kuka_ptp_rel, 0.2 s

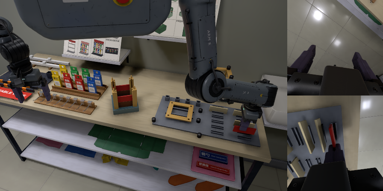R joints -20 2 72 78 -51 -64 88, 50 -574 863, 0 0 -100, -94 35 0, 5. L joints 47 82 -104 139 -49 -43 130, 150 319 1050, 0 0 -100, 0 -100 0, 94. Torso joints 688. Base. Camera -544 -45 1555, 79 -9 -61, -12 -99 -1

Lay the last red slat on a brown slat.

R: PTP_REL {A1 -1.20, A2 -3.06, A3 -3.36, A4 7.25, A5 -4.89, A6 -2.09, A7 1.35}
R: GRIP(0.0)
L: PTP_REL {A1 -0.01, A2 -0.16, A3 -0.01, A4 0.08, A5 -0.10, A6 -0.10, A7 0.23}
